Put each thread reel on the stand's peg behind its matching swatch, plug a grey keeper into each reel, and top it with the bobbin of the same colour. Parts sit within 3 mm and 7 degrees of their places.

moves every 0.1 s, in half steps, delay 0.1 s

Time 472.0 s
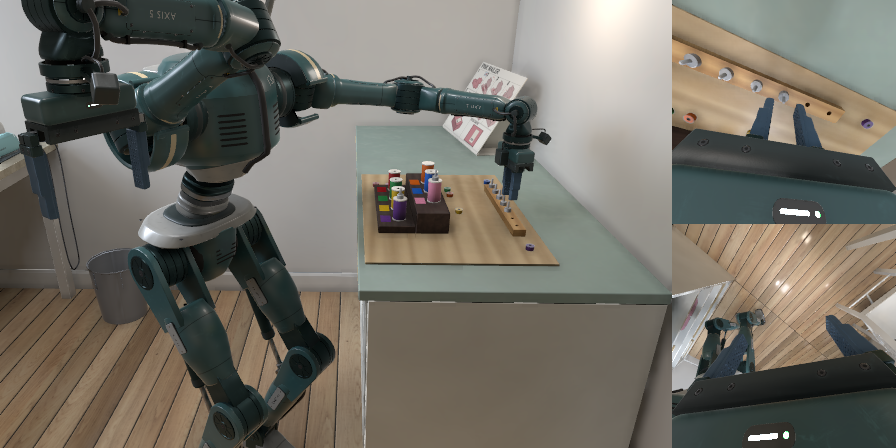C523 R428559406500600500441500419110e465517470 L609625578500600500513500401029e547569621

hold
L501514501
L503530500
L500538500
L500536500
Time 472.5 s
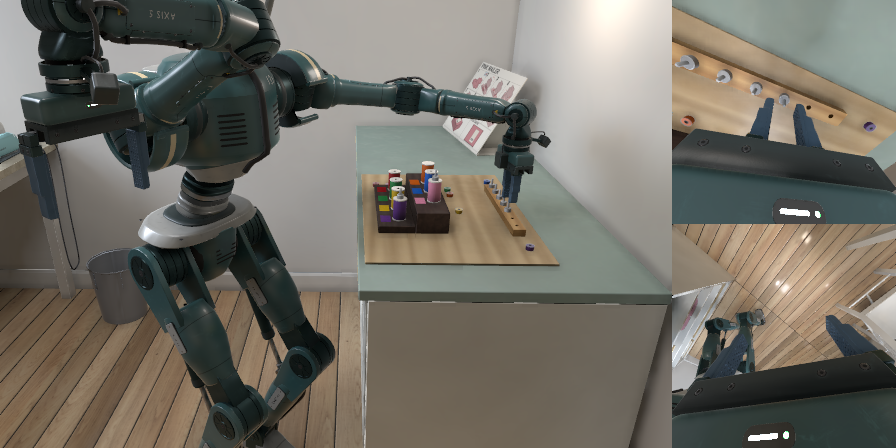C523 R428559406500600500441500419110e465517470 L610629579500600500513500401029e547571620

L500526500
L500516500500500500483
L500508500
hold
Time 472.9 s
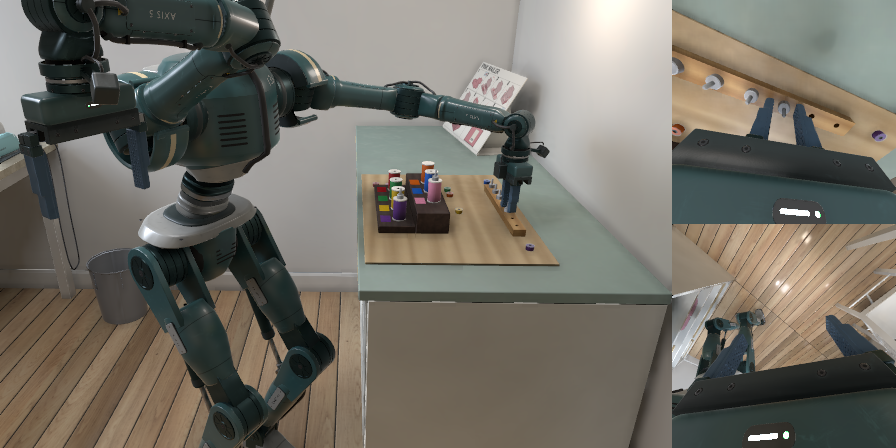C523 R428559406500600500441500419110e465517470 L609634579500600500513500401022e547572620

hold
hold
hold
L499478499500500500495
L493452501
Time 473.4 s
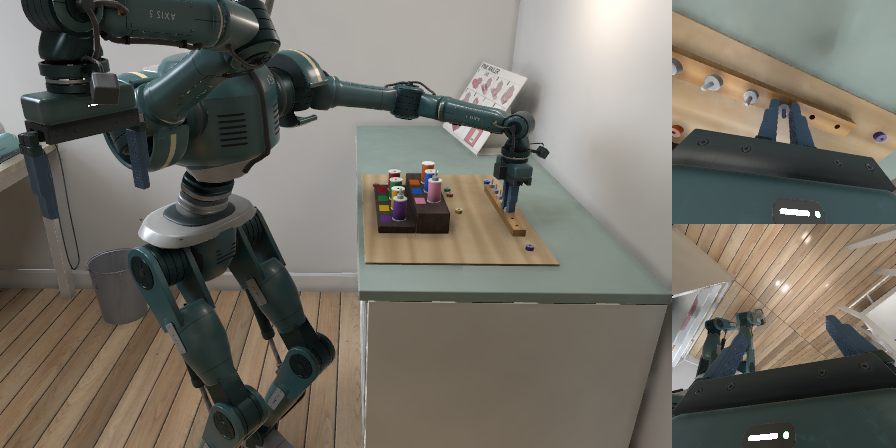C523 R428559406500600500441500419110e465517470 L609634579500600500513500401016e547572620

L470426503
L445416504
L423416505
L412426507
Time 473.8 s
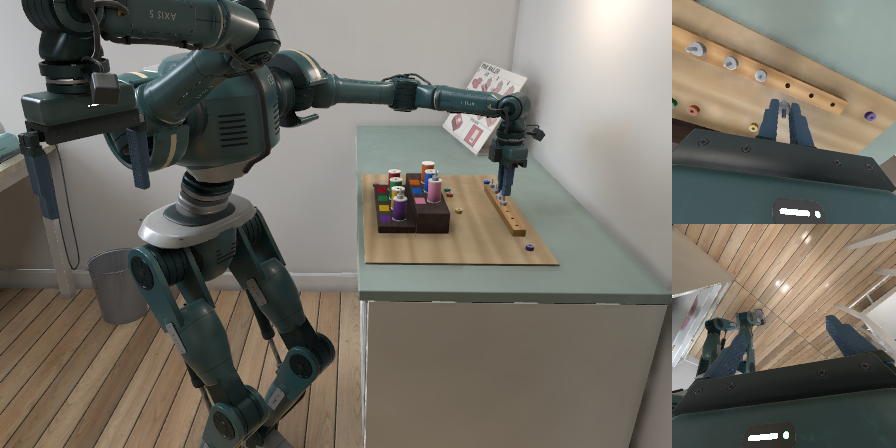C523 R428559406500600500441500419110e465517470 L602618579501600500513500401016e543566630

L403436507
L396444508
L393454508
L388464507
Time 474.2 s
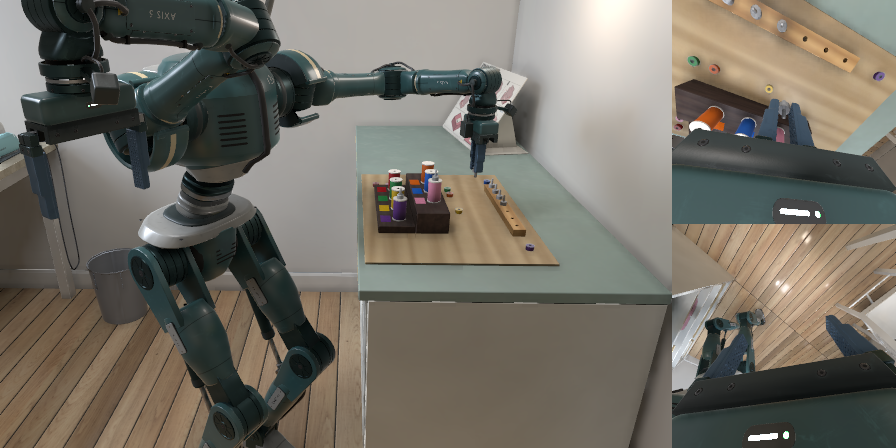C523 R428559406500600500441500419110e465517470 L581605581501600500513500401016e536561642

L385480507
L385494507
L391512508
L398528506
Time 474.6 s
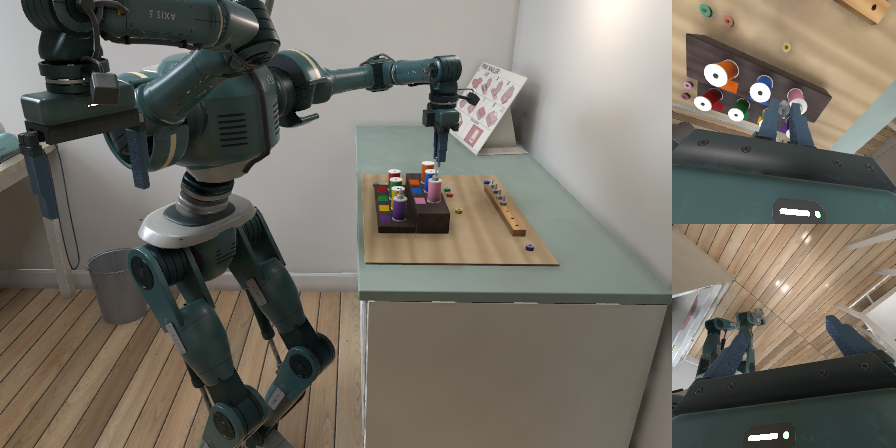C523 R428559406500600500441500419110e465517470 L561601582501600500513500401016e529559650

L416540506
L436544504
L456540502
L470532500
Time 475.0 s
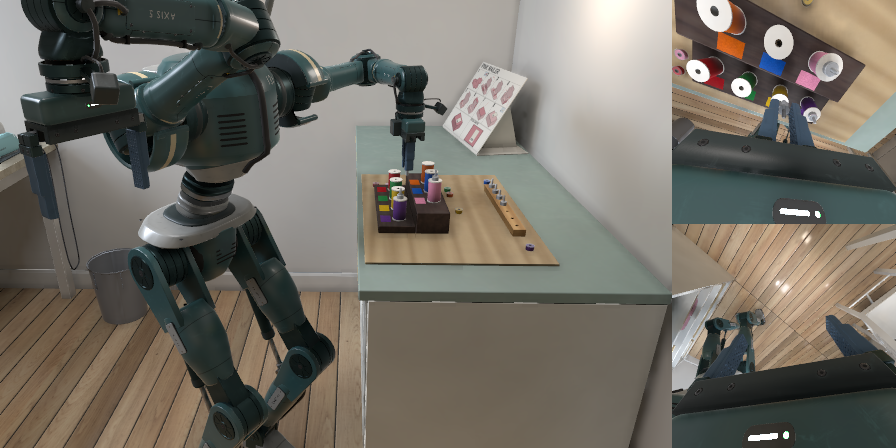C523 R428559406500600500441500419110e465517470 L543608584500600500513500401016e521556656

L486518502
L496506501
hold
hold
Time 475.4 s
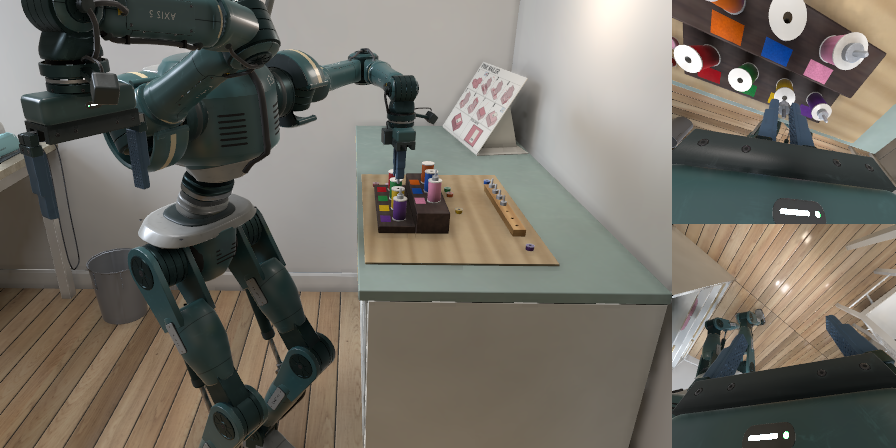C523 R428559406500600500441500419110e465517470 L539613584500600500513500401016e520555657

L501508499
L501516499
L501520499
L500520500
L500520500
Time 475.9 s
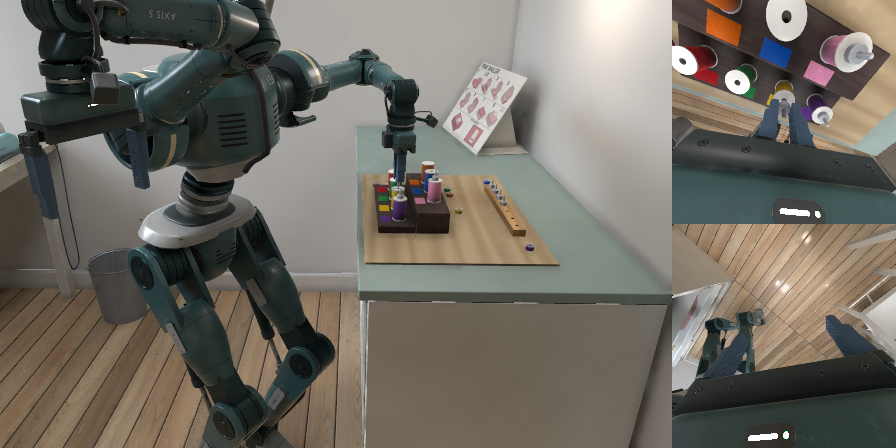C523 R428559406500600500441500419110e465517470 L539616584500600500513500401016e520556657

L500520500
L500516500
L501510501
hold
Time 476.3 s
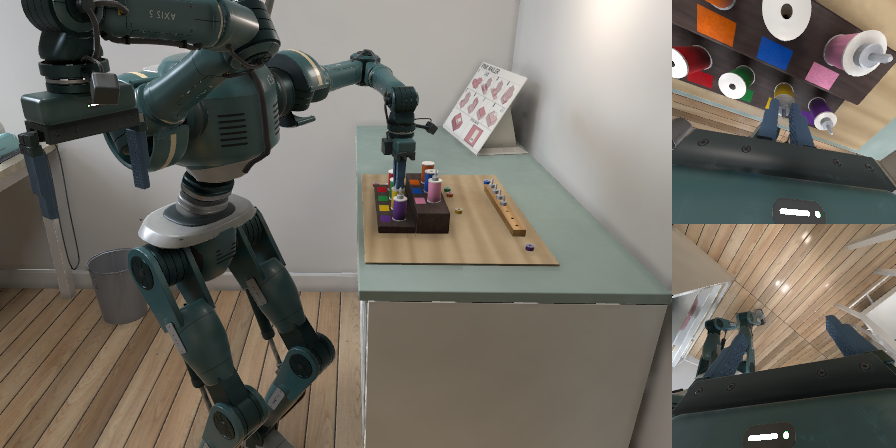C523 R428559406500600500441500419110e465517470 L539620584500600500513500401016e520556656

hold
hold
L500500500
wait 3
L500500500500500500513
hold
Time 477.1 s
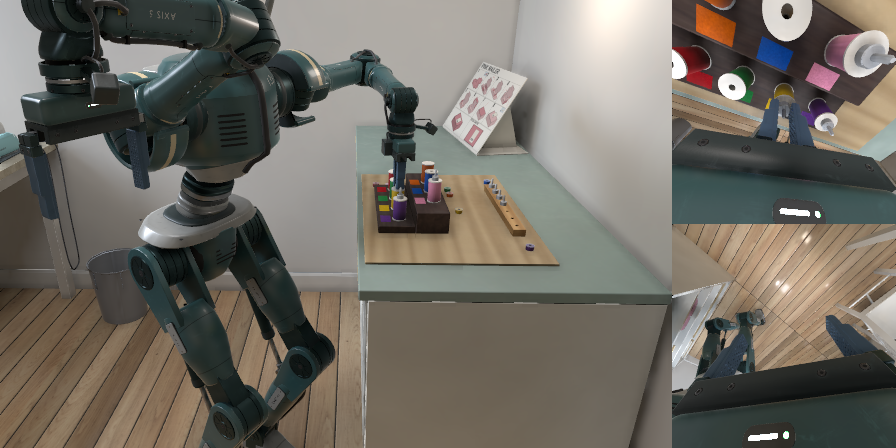C523 R428559406500600500441500419110e465517470 L539620584500600500513500401016e520556656

hold
hold
L500492500
L500472500
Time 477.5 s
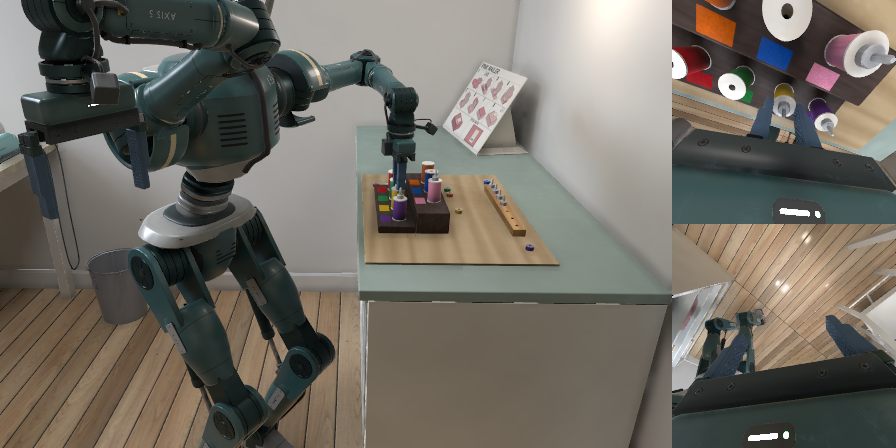C523 R428559406500600500441500419110e465517470 L539619584500600500513500401029e520556657

L511452501
L538438503
L565444506
L589464508
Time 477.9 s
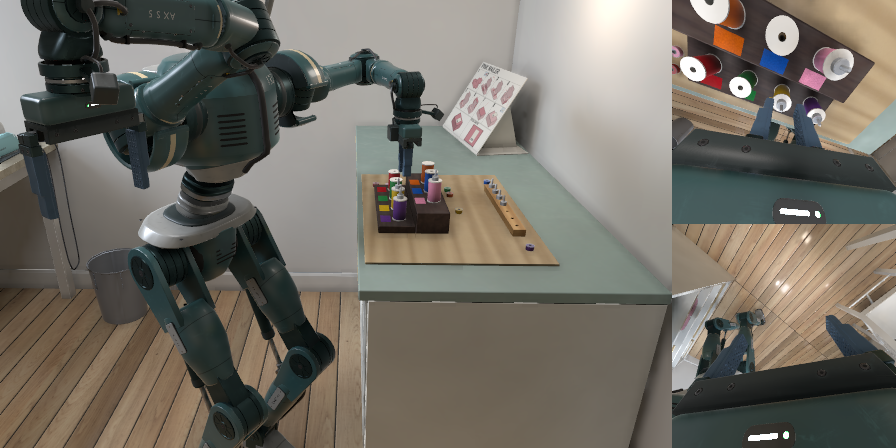C523 R428559406500600500441500419110e465517470 L547608584500600500513500401029e521556656

L603486509
L611502510
L609514509
L607520511
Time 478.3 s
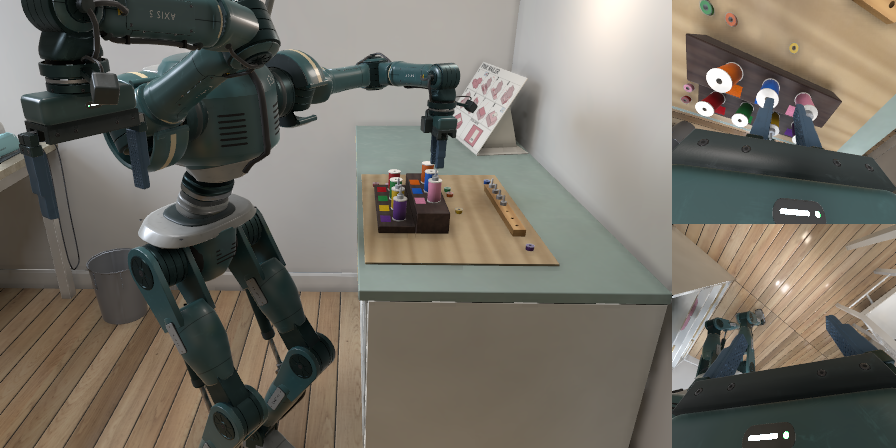C523 R428559406500600500441500419110e465517470 L569607586499600500513500401029e529560650

L607526511
L606532509
L603538509
L597542509
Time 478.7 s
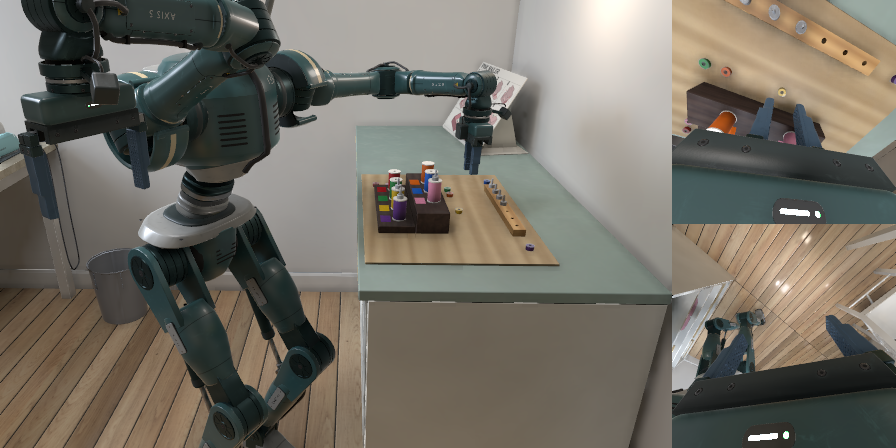C523 R428559406500600500441500419110e465517470 L591613588499600500513500401029e537565640

L587544507
L573544506e528512453
L558540504
L542532505
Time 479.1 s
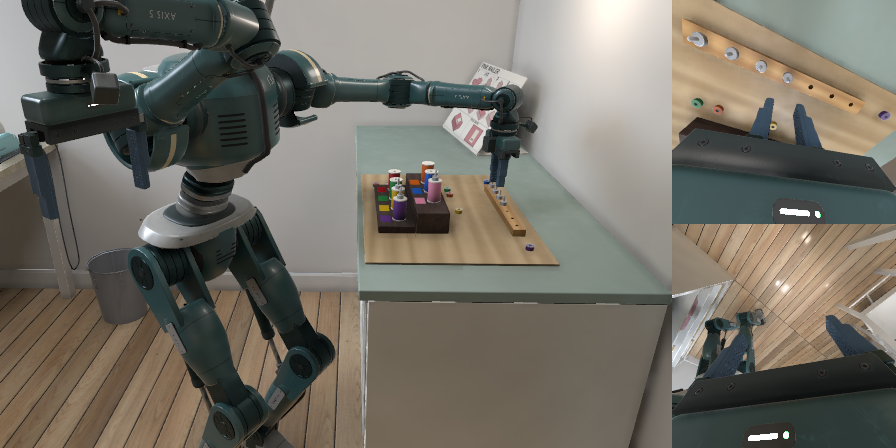C523 R428559406500600500441500419110e465517470 L606622589499600500513500401029e543568630

L528524504
L513512502
hold
hold
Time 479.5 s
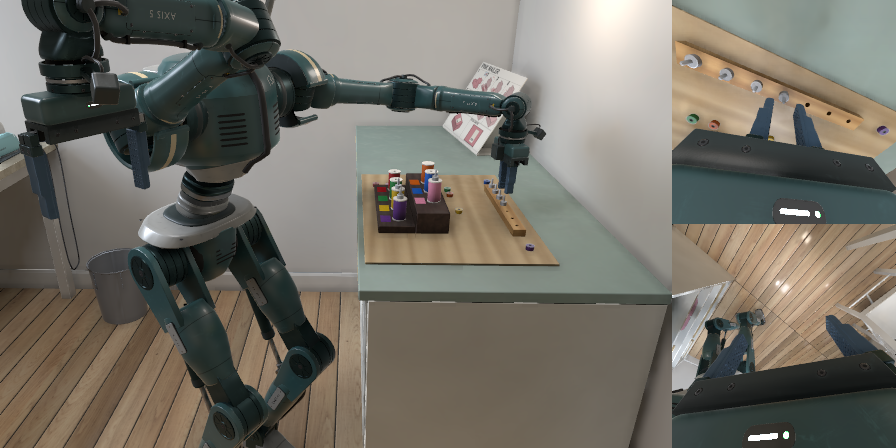C523 R428559406500600500441500419110e465517470 L610625590500600500513500401029e544569627

hold
L500516500
L500530500
L500538500
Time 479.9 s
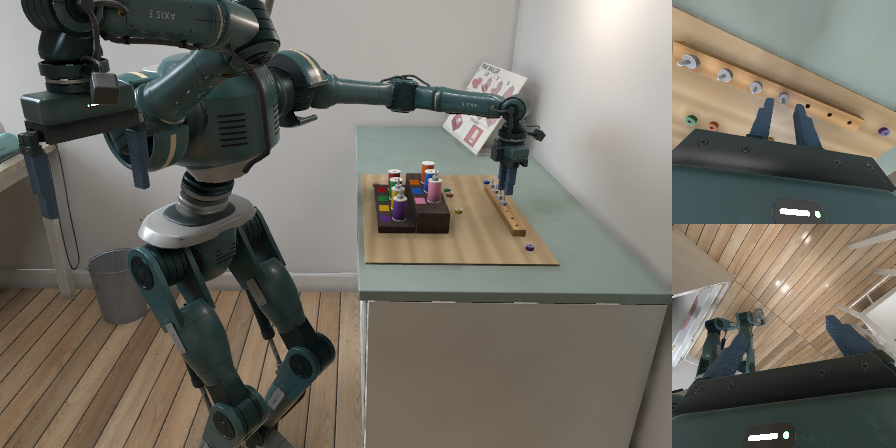C523 R428559406500600500441500419110e465517470 L610628590500600500513500401029e544570627

L501536501
L500528500
L500516500500500500483
L500508500
